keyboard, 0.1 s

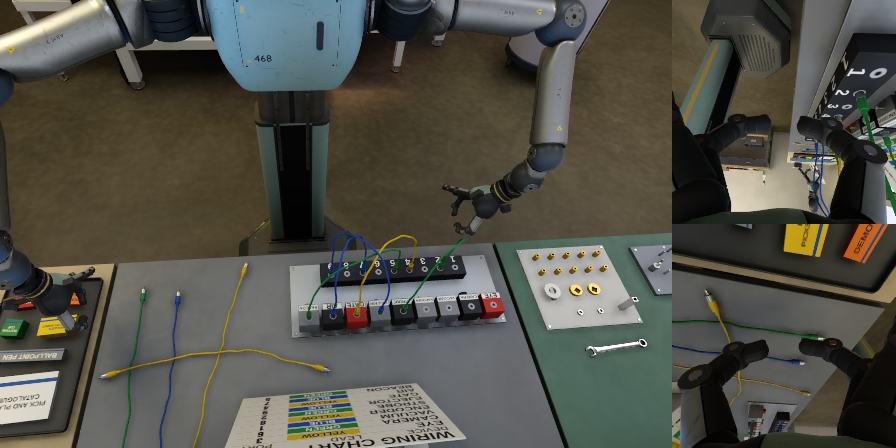R -537 931 368, 16 99 5, -35 1 94, 28, tips 0 -24 129, 23 102 129, 0 22 131, -23 100 132. L 383 939 663, -54 84 1, 2 2 -100, 24, tips 0 22 129, 23 -102 129, 0 -20 130, -23 -103 129. Base. Camera 1049, 4 83 56, 100 -5 0

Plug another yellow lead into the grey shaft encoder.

L> r1 w7 x1 B 7 -1 0.0
